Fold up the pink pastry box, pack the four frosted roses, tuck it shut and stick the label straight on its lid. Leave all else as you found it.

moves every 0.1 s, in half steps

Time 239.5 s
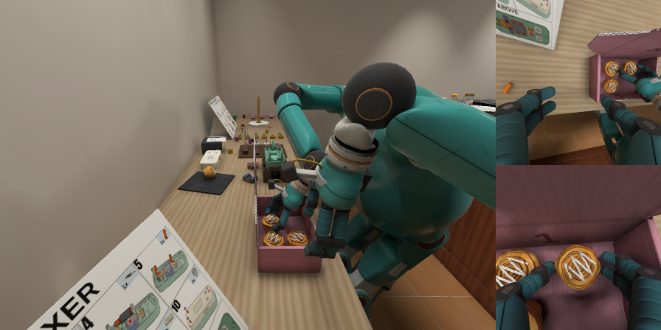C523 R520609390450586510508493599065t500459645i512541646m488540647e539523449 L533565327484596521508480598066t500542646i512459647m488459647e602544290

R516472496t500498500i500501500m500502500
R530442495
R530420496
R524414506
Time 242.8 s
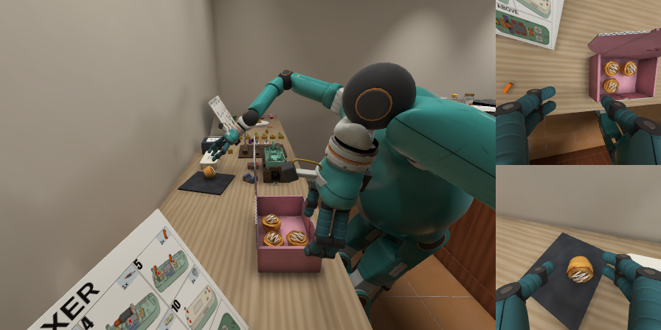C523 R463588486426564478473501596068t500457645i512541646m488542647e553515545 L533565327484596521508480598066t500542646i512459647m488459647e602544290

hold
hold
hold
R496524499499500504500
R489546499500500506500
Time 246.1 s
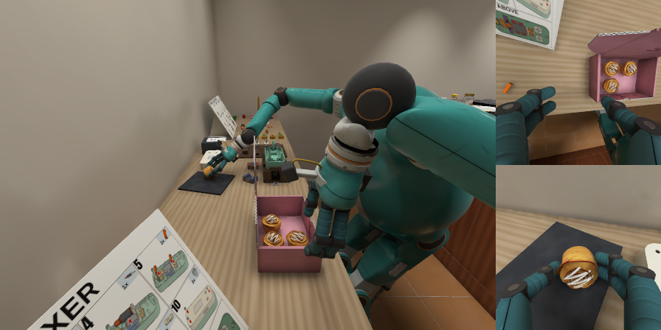C523 R459607485423560478473500596047t500467646i512531646m488532647e548534545 L533565328484596521508480598066t500542646i512459647m488459647e602543290

R500470500501500498500
R501462498503500489500
R503462497505500480500
R505462497508500473500
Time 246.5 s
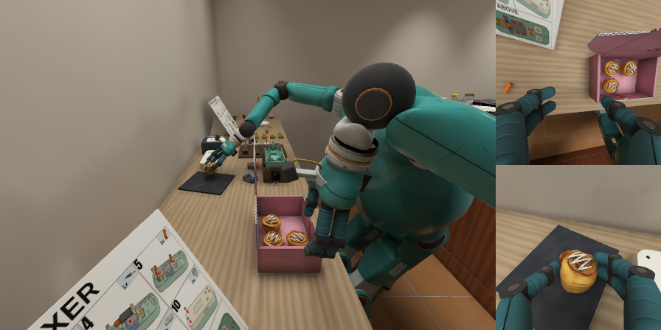C523 R459600485428566479473500596046t500467646i512530646m488531647e548525543 L533565328484596521508480598066t500542646i512459647m488459647e602543290

R505464497511500468500
R505460497510500466500
R505462497509500469500
R505476497505500480500e495468474
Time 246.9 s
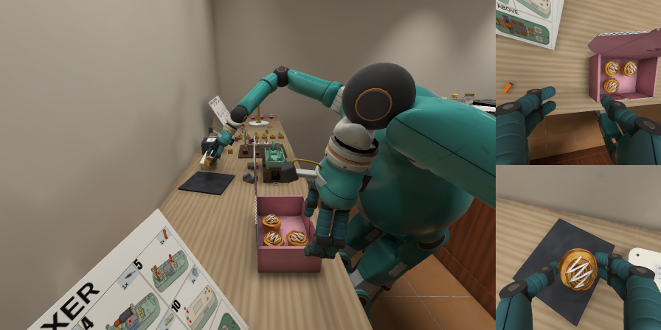C523 R460593484442580484473499596046t500468646i512530646m488531647e545509534 L532565327484596521508480598066t500542646i512459647m488459647e602543290

hold
hold
hold
hold
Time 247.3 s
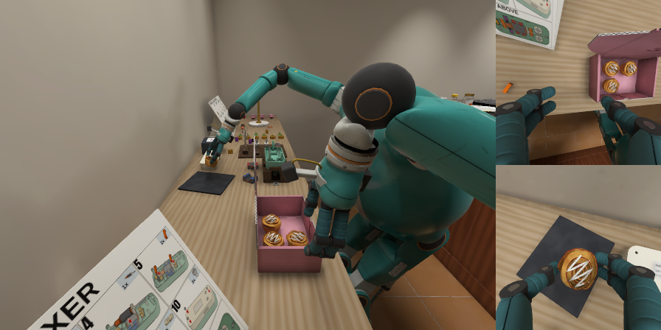C523 R461591484447584485472500596046t500468646i512530646m488531647e545508532 L532565328484596521508480598066t500542646i512459647m488459647e602544290

hold
hold
hold
hold
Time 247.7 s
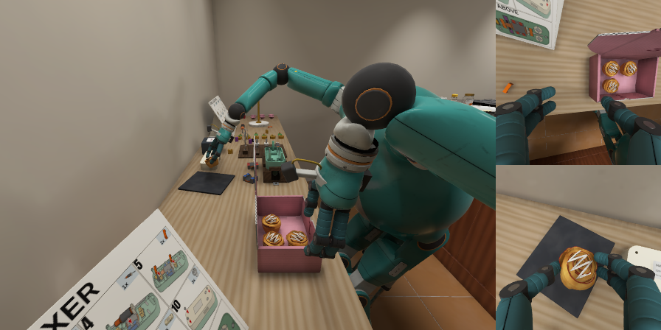C523 R461591484447584485472500596046t500468646i512530646m488531647e545508532 L532565328484596521508480598066t500542646i512459647m488459647e602544290

hold
hold
hold
hold
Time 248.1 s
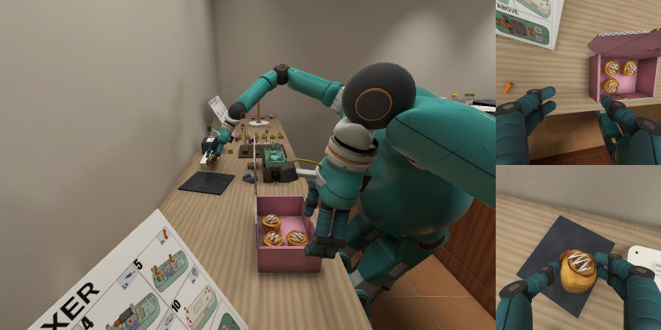C523 R461591484447584485472500596046t500468646i512530646m488531647e545508532 L532565327484596521508480598066t500542646i512459647m488459647e602544290

hold
hold
hold
hold
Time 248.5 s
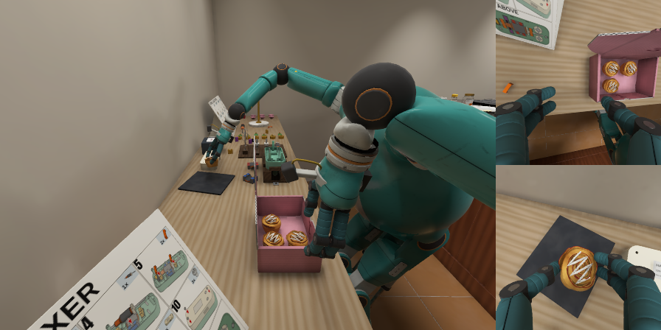C523 R461591484447584485472500596046t500468646i512530646m488531647e545508532 L532565327484596521508480598066t500542646i512459647m488459647e602544290

hold
hold
hold
hold
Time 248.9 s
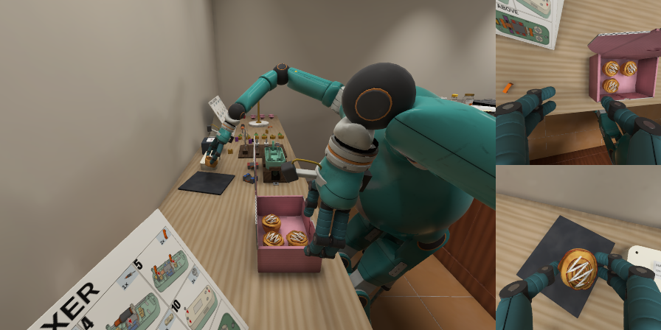C523 R461591484447584485472500596046t500468646i512530646m488531647e545508532 L532565327484596521508480598066t500542646i512459647m488459647e602544290

hold
hold
hold
hold
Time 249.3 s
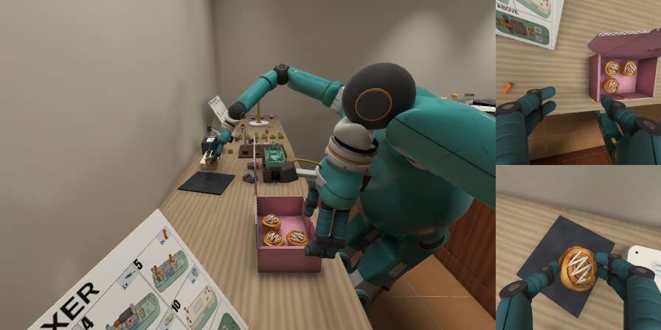C523 R461591484447584485472500596046t500468646i512530646m488531647e545508532 L532565328484596521508480598066t500542646i512459647m488459647e602544290

hold
Rt500505500i500496500
hold
hold
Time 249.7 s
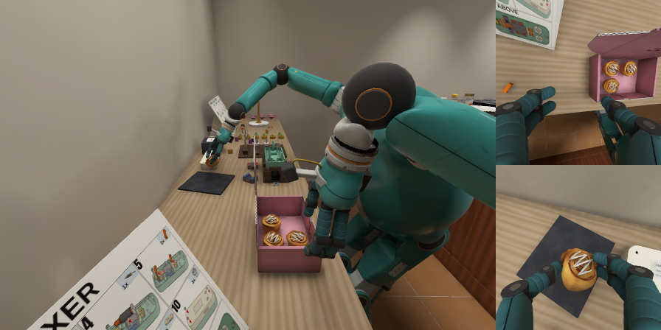C523 R461591484447584485472500596044t500469646i512528646m488531647e545508532 L532565327484596521508480598066t500542646i512459647m488459647e602544290

hold
hold
hold
hold
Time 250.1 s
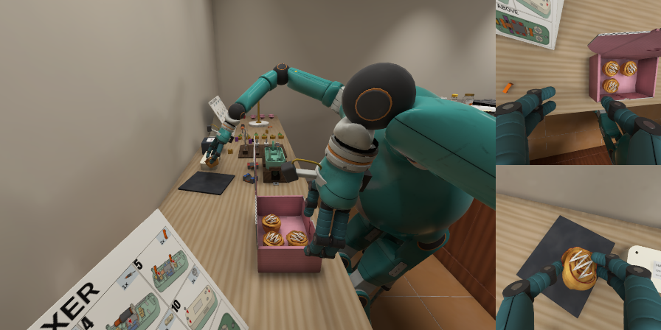C523 R461591484447584485472500596041t500471646i512526646m488531647e545508532 L532565327484596521508480598066t500542646i512459647m488459647e602544290

hold
hold
R507498496500502498500
R538484478504508491500
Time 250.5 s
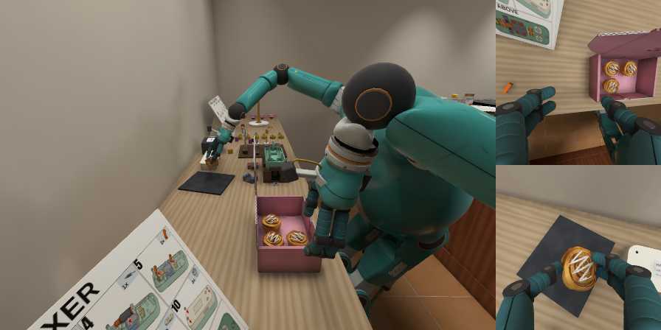C523 R462591484448584485473500596041t500471646i512526646m488531647e545508532 L532565328484596521508480598066t500542646i512459647m488459647e602544290

R572470459506514484500
R590462450507518480500
R592466450507518480500e509448471
R590470450507518480500
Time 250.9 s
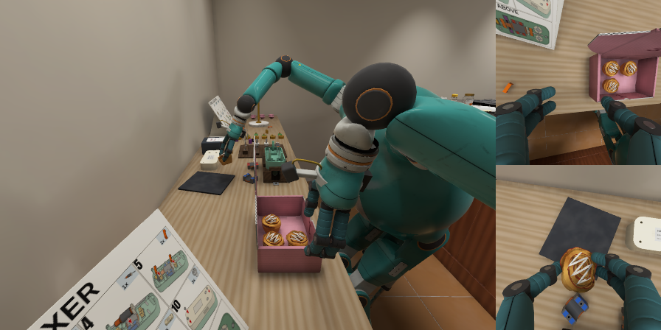C523 R479584474458590495485498599041t500471646i512526646m488531647e547498528 L533565327484596521508480598066t500542646i512459647m488459647e602543290

R590474450506516482500
R591482446506514484500
R591484446504512484500e499468457
R591488444505512486500e500466452
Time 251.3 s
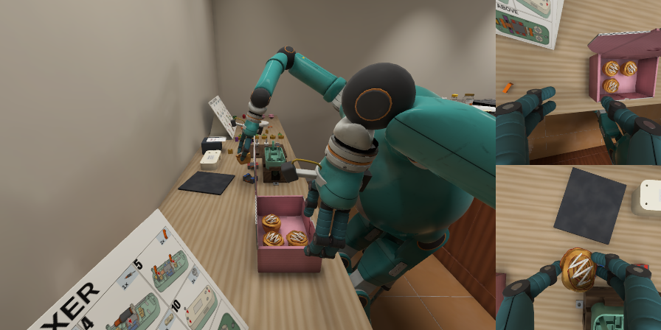C523 R499580463469595503495495600041t500471646i512526646m488531647e548490520 L533565328484596521508480598066t500542646i512459647m488459647e602543290

R592492441503510489500e499470449
R593496443503510489500e497476447
R590494442503510489500e498476443
R585496437503508489500e496478435
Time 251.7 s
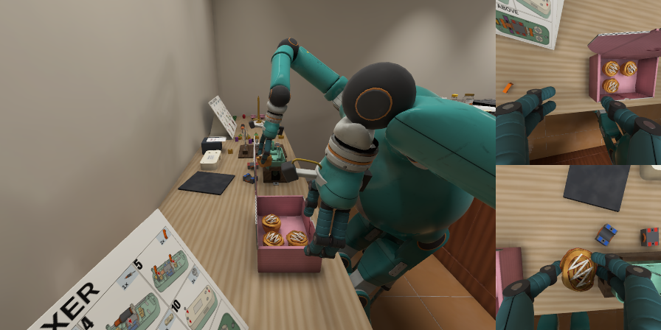C523 R520578450477597508503493600041t500471646i512526646m488531647e548484509 L532565328484596521508480598066t500542646i512459647m488459647e602543290

R579496430502506491500e496482427
R567498421e496486419
R554502412501502496500e495494408
R535508402e494506403
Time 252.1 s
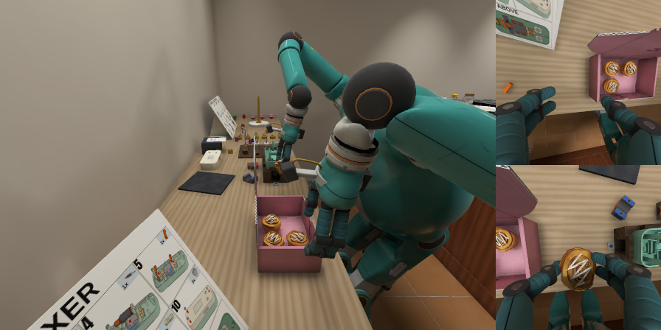C523 R535578433481598510506491599041t500471646i512526646m488531647e547481490 L533565328484596521508480598066t500542646i512459647m488459647e603543290

R521514398e495516400
R509518397
R502520396
R502520402
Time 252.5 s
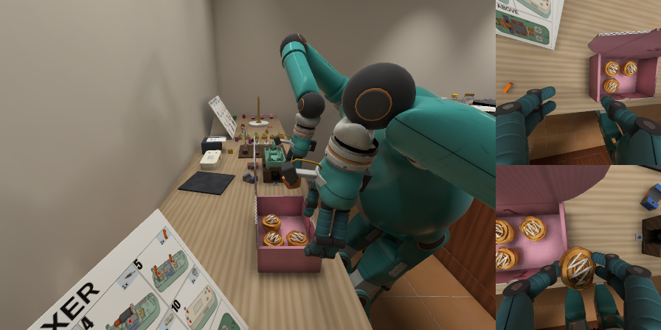C523 R538582411482598510506491599041t500471646i512526646m488531647e546486469 L532565327484596521508480598066t500542646i512459647m488459647e602543290

R503518406
R504514410
R504512418
R502508450
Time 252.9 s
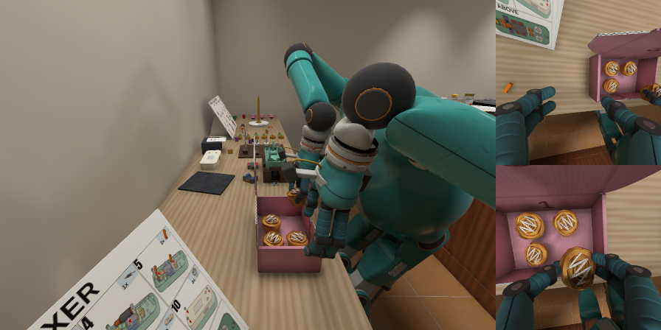C523 R539585391482598510506491599041t500471646i512526646m488531647e548494452 L532565327484596521508480598066t500542646i512459647m488459647e602543290

hold
hold
hold
hold
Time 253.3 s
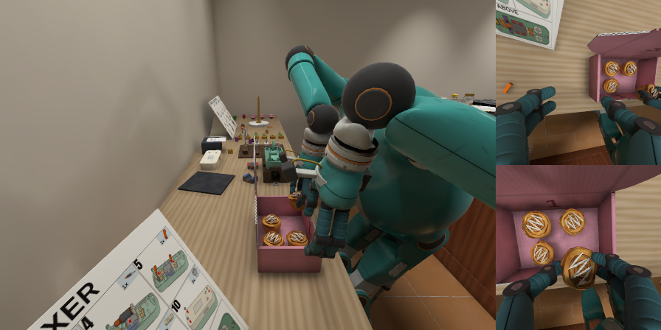C523 R539586389482598510506491599041t500471646i512526646m488531647e548495451 L532565328484596521508480598066t500542646i512459647m488459647e602543290

R500500498
R494508500502500508500
R486522502505500519500e522492474
R484534504506500523500e526496464
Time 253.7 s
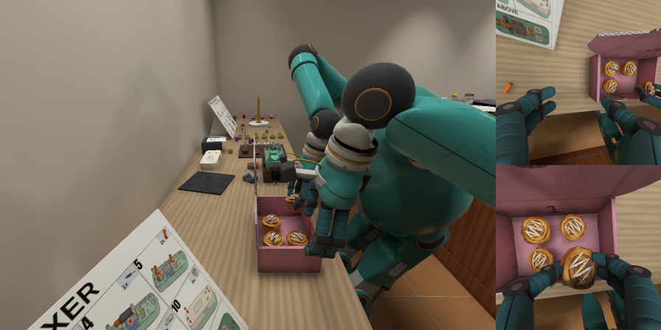C523 R537589390473596512507490599041t500471646i512526646m488531647e550495448 L532565328484596521508480598066t500542646i512459647m488459647e602543290

R486540503505500519500 Le498504500
R490546502503500514500
R494548501
R498550500
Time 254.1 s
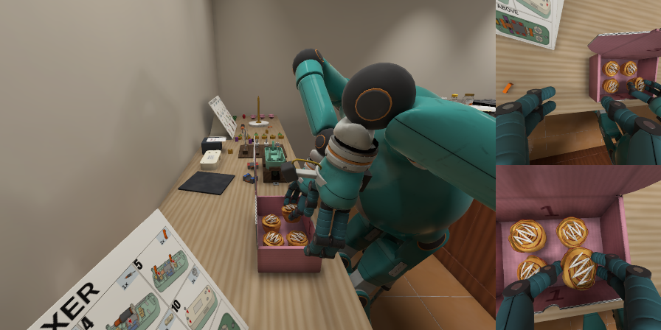C523 R535599390465593514508488599041t500471646i512526646m488531647e553498442 L532565328484596521508480598066t500542646i512459647m488459647e602544290

R500552500
R500540500
R500518500
hold
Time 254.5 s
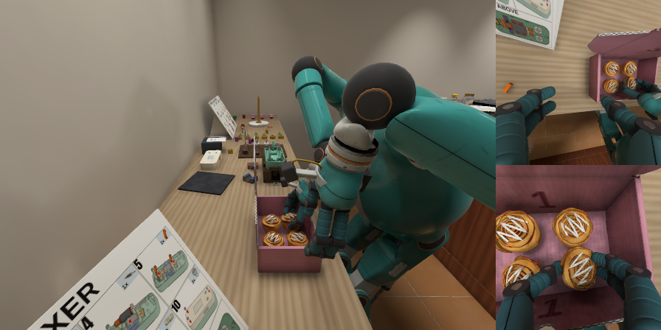C523 R535605390465593514508488599041t500471646i512526646m488531647e552504439 L532565328484596521508480598066t500542646i512459647m488459647e602544290

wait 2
R500502500
R500506500
R500510500
R500510500
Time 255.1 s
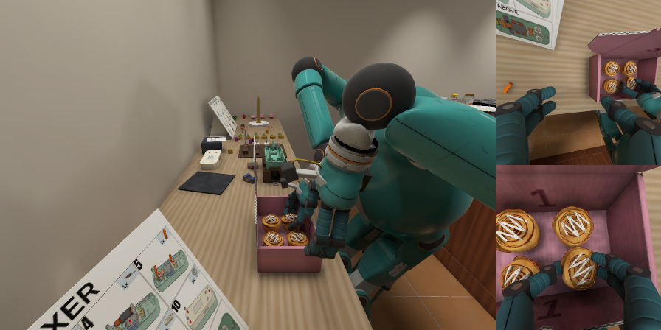C523 R535606390465593514508488599041t500471646i512526646m488531647e552504439 L532565328484596521508480598066t500542646i512459647m488459647e602544290

R500508500
R500508500
R500508500
hold
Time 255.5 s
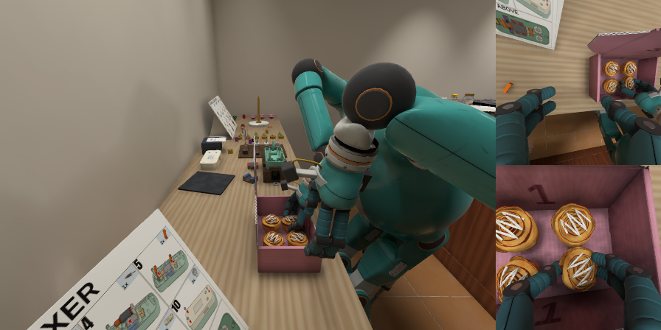C523 R535608390465593514508488599041t500471646i512526646m488531647e552505439 L533565328484596521508480598066t500542646i512459647m488459647e602544290

hold
R500500500
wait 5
Rt500491499i500511500m500505499
Rt500486499i500516500m500509499
Rt500486499m500509499
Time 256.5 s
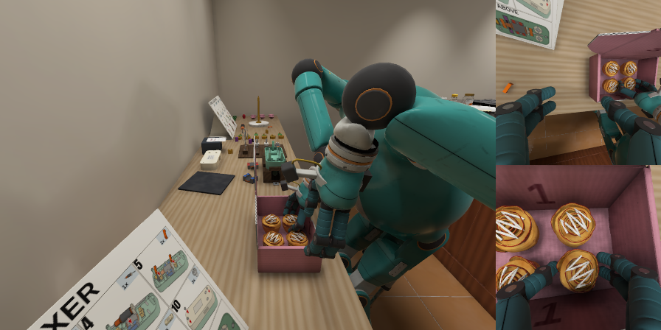C523 R535608390465593514507488599058t500462645i512537647m488537646e552505439 L532565328484596521508480598066t500542646i512459647m488459647e602544290

Rt500495500i500506500m500505500
Rt500501500i500499500m500501500
Ri500498500m500499500
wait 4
R500498500
R500496500
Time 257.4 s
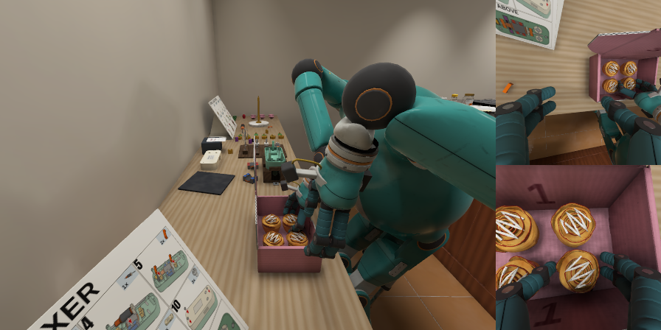C523 R535608390465593514507488599062t500460645i512539646m488539646e552505439 L532565328484596521508480598066t500542646i512459647m488459647e602544290

hold
hold
hold
R504474499
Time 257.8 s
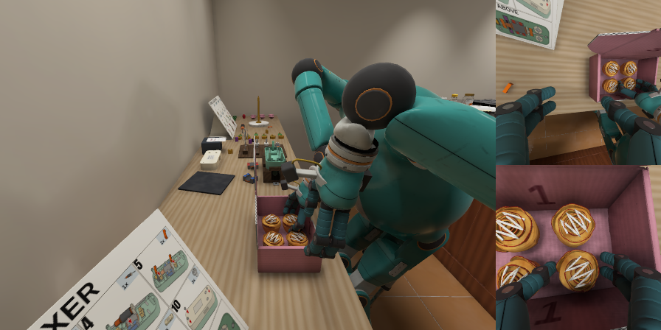C523 R535607390466593514507488599062t500460645i512539646m488539646e552505439 L532565327484596521508480598066t500542646i512459647m488459647e602544290

R509446496
R511430495
R510426498
R507420502
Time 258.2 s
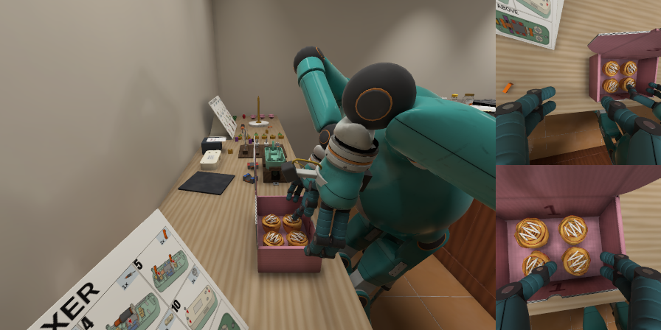C523 R537592389465593513507488599062t500460645i512539646m488539646e553497442 L533565327484596521508480598066t500542646i512459647m488459647e602544290

R505416511498500499500
R503422534495498495500e481458571
R499432562492498492500e468462599
R495442584487498489500
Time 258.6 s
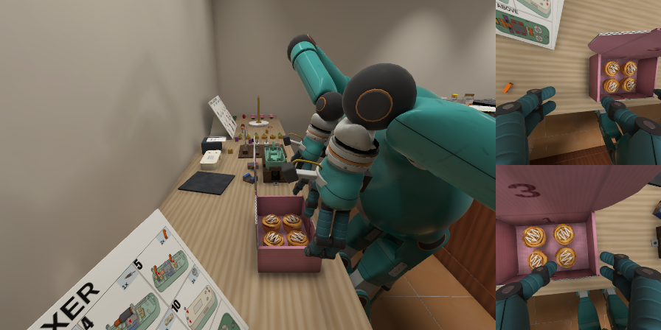C523 R538576399469595508506493600062t500460645i512539646m488539646e550487457 L532565327484596522508480598066t500542646i512459647m488459647e602544290

R494446597485496489500
R495450600484496487500
R495448600486496487500
R494448599486496487500
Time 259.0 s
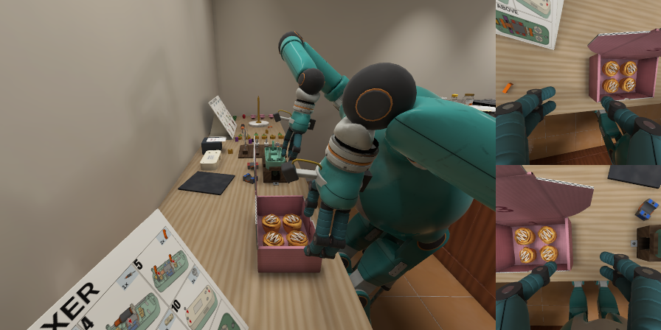C523 R536564420477597496502505600062t500460645i512539646m488539646e547481489 L532565327484596522508479598066t500542646i512459647m488459647e602544290

R495452592486498487500e519500638
R496470559492500492500
hold
hold
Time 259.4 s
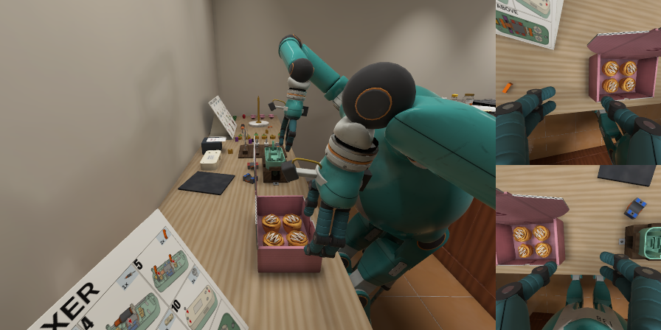C523 R536559430482598490502510599062t500460645i512539646m488539646e549481508 L533565328484596521508480598066t500542646i512459647m488459647e602544290

R499500496
hold
hold
Lt500502500i500498500m500498500
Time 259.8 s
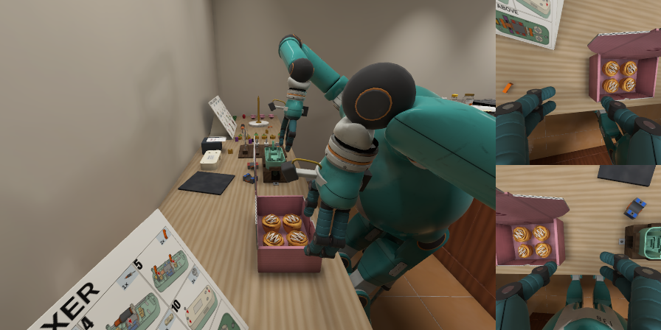C523 R536559430482598491502510599062t500460645i512539646m488539646e549481507 L533565328484596521508480598066t500542646i512459647m488459647e602544290

Lt500510502i500490502m500490502
R500500500 Lt500520503i500479502m500479502
Lt500528500i500476501m500476501
Li500477498m500477498
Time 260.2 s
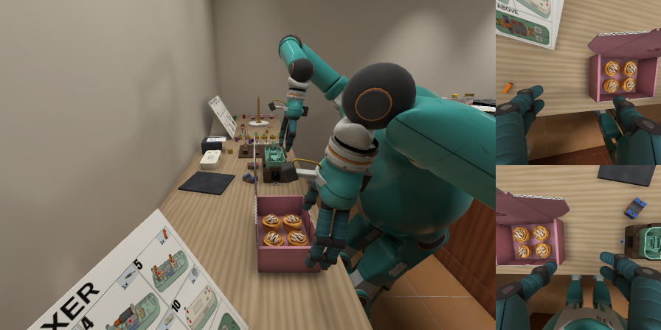C523 R536559430482598491502510599062t500460645i512539646m488539646e549481507 L532565328484596521508480598111t500566648i512437649m488437649e602544290

hold
Lt500508498i500492498m500492498
Lt500505499
Lt500502500
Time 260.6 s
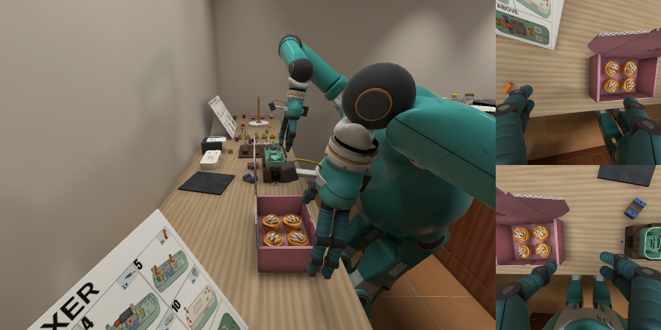C523 R536559430482598491502510599062t500460645i512539646m488539646e549481507 L532565328484596521508480598126t500576646i512426647m488426647e602544290

Rt500498501i500502501m500501501
Rt500490503i500510502m500510502 Lt500499500
Rt500478503i500521502m500522502
Rt500473501i500530500m500526501
Rt500477498i500522498m500525498
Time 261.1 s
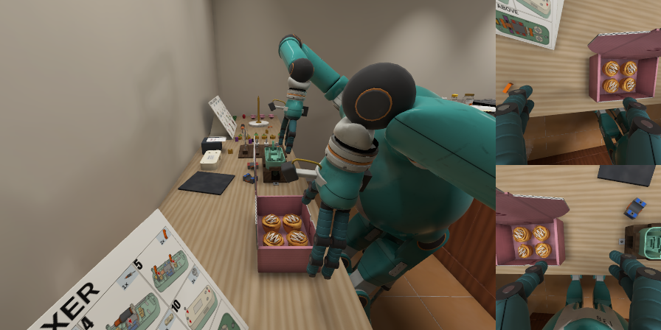C523 R536559430482598491502510599091t500445648i512553649m488554649e549481507 L532565328484596521508480598126t500575646i512426647m488426647e602544290

Rt500487498i500515498
Rt500491497i500507498m500508498
hold
Rt500498500
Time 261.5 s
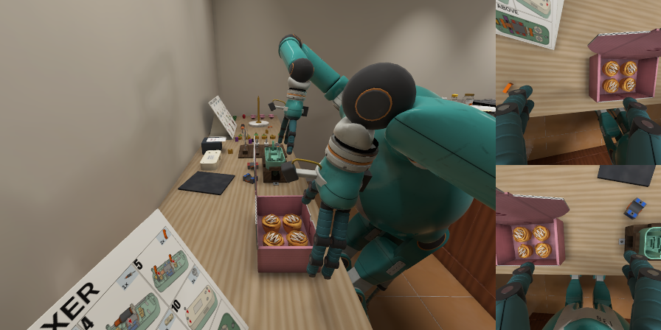C523 R536559430482598491502510599126t500425645i512573647m488573647e549481507 L532565328484596521508480598126t500575646i512426647m488426647e602544290

Rt500499500 B499501500
Rt500501500 B496505500
B492510500
B488516500
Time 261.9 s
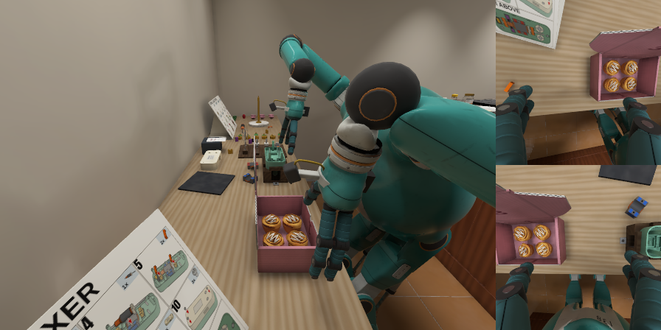C523 R537559429482598490502510599126t500425645i512574646m488574647e551481505 L534565326484596521508480598126t500575646i512426647m488426647e604544288

B485521500
B482525500
B479529501
B476532501
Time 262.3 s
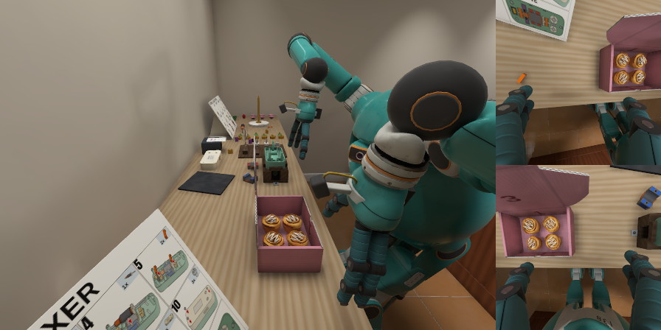C523 R543559419482598490502510599126t500425645i512574646m488574647e558481495 L540565317484596521508480598126t500575646i512426647m488426647e611544277

B474534500
B473536500
B473536500
B473536500
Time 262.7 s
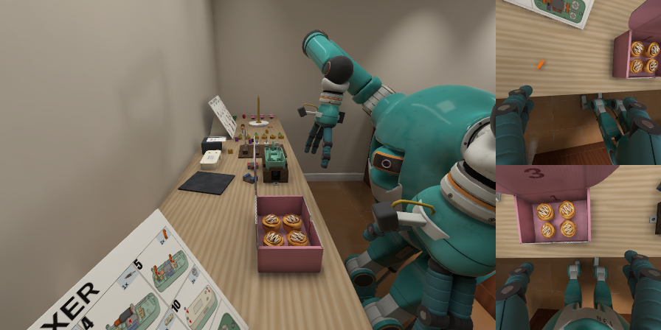C523 R556559401482598491502510599126t500425645i512574646m488574647e569481479 L553565299484596521508480598126t500575646i512426647m488426647e622544261

B474535500
B475534501
B477531501
B479528500
